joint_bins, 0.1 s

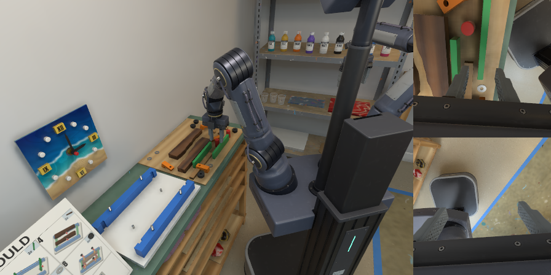R joints -19 -11 -16 100 -23 91 3, 312 -317 1135, 0 0 -100, 0 -100 0, 110. L joints 27 0 11 123 -24 55 -41, 311 325 959, -1 0 -100, -63 -77 0, 41. Torso joints 495. Base. Camera -591 507 1591, 82 -12 -56, -20 -98 -7

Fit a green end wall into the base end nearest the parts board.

128 128 128 128 128 128 128 255 127 132 128 128 126 125 132 94 128 128 128 128
